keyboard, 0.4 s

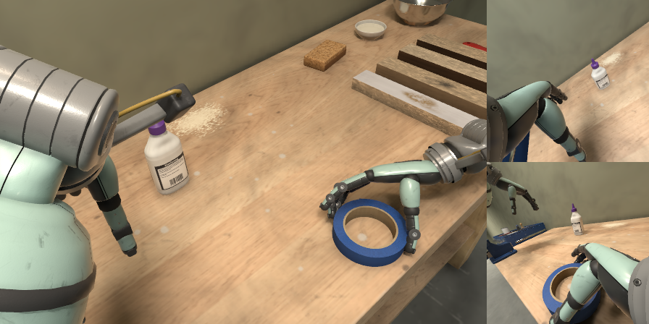R 157 497 360, -45 63 -63, -86 -11 50, 96, tips 14 -17 120, 21 120 115, 3 106 122, -13 101 120. L -176 315 267, 0 100 0, 64 0 -77, 96, tips 15 12 123, 21 -106 124, 4 -106 125, -13 -107 122. Camera 522, -5 69 72, 100 7 0

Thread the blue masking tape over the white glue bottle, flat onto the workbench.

R> a4 r33 w2
